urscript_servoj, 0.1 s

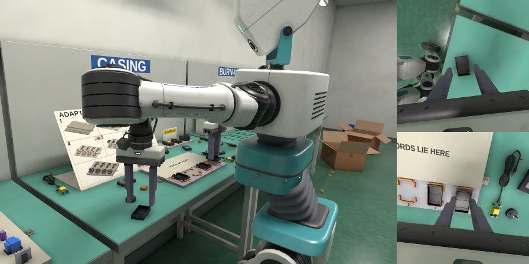R joints 110 43 -124 119 -86 66 71, 385 -188 850, 0 0 -100, 0 -100 0, 38. L joints 114 76 -126 132 -95 76 -9, 322 314 851, 0 0 -100, 89 45 0, 56. Torso joints 332. Base. Camera -201 782 1227, 56 -80 -23, -81 -58 5
servoj([1.9260, 0.7510, -2.1584, 2.0785, -1.4958, 1.1559, 1.2343]) # right
rq_move(179) # right
servoj([1.9846, 1.3311, -2.2072, 2.2953, -1.6509, 1.3352, -0.1647]) # left
rq_move(143) # left
set_torso([0.332])
set_base([0.000, 0.000, 0.0000])

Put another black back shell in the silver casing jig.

servoj([1.9134, 0.7386, -2.1843, 2.0748, -1.5199, 1.1250, 1.2451]) # right
rq_move(187) # right
servoj([1.8561, 1.3336, -2.1344, 2.2849, -1.7079, 1.3131, -0.1563]) # left
set_base([0.000, 0.000, -0.0001])
